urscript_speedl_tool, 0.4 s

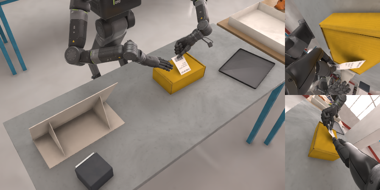R 67 989 1100, 12 99 3, 96 -13 26, 30, tips 56 104 74, 27 144 97, 4 154 102, -17 145 98, -40 123 85. L 214 980 1220, -55 26 -79, 50 -65 -57, 0, tips 15 -40 124, 18 -49 125, 6 -45 63, -10 -43 56, -22 -42 51. Base. Camera 1117, 1 73 68, 100 -1 0

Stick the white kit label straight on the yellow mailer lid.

speedl(in_tool([0.029, 0.146, 0.076, 0.16, 0.01, -0.13]), a=5) # right
rq_move(177) # right
set_thumb([0.000, 0.000, 0.000]) # right
set_index([0.000, 0.000, 0.000]) # right
set_middle([0.000, 0.000, 0.000]) # right
set_ring([0.000, 0.000, 0.000]) # right
set_little([0.000, 0.000, 0.000]) # right
speedl(in_tool([0.025, -0.044, 0.002, 0.00, 0.00, 0.00]), a=5) # left
rq_move(255) # left
set_thumb([0.000, 0.000, 0.000]) # left
set_index([0.000, 0.000, 0.000]) # left
set_middle([0.000, 0.000, 0.000]) # left
set_ring([0.000, 0.000, 0.000]) # left
set_little([0.000, 0.000, 0.000]) # left
set_base([0.000, 0.000, 0.000])
